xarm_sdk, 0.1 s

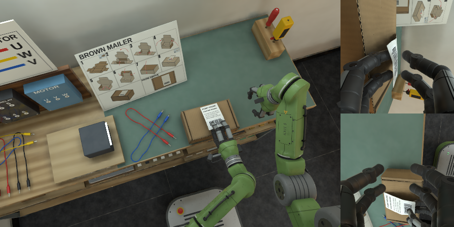R 498 -252 185, 20 0 -98, -98 -1 -20, 40, tips 19 -28 147, 18 28 146, -18 28 146, -18 -28 147. L 466 -94 111, 96 2 -27, 27 0 96, 14, tips 18 14 147, 18 -16 147, -18 -14 146, -18 15 147. Base. Camera 259 161 1092, 30 -8 -95, -26 -97 0
right.set_servo_cartesian([497.7, -251.7, 185.1, -168.3, -0.1, -89.5])
right.set_gripper_position(268)
right.move_thumb(18.6, -27.6, 146.9)
right.move_index(18.4, 28.1, 146.4)
right.move_middle(-18.4, 28.0, 146.3)
right.move_ring(-18.4, -28.0, 146.8)
left.set_servo_cartesian([465.8, -93.7, 110.6, 105.9, -0.3, 90.9])
left.set_gripper_position(95)
left.move_thumb(18.5, 14.4, 147.1)
left.move_index(18.4, -15.7, 147.4)
left.move_middle(-18.4, -13.5, 146.4)
left.move_ring(-18.4, 14.5, 146.7)
base.move(0.0, 0.0, 0.0)

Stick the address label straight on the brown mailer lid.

right.set_servo_cartesian([497.6, -251.6, 185.2, -168.3, -0.1, -89.5])
right.set_gripper_position(269)
right.move_thumb(18.6, -27.8, 146.9)
right.move_index(18.4, 28.2, 146.3)
right.move_middle(-18.4, 28.2, 146.3)
right.move_ring(-18.4, -27.5, 146.8)
left.set_servo_cartesian([465.7, -93.4, 110.1, 105.9, -0.3, 90.9])
left.set_gripper_position(101)
left.move_thumb(18.4, 15.0, 147.3)
left.move_index(18.4, -16.7, 147.6)
left.move_middle(-18.4, -14.9, 147.1)
left.move_ring(-18.4, 14.8, 146.9)
base.move(-0.1, -0.1, 0.0)
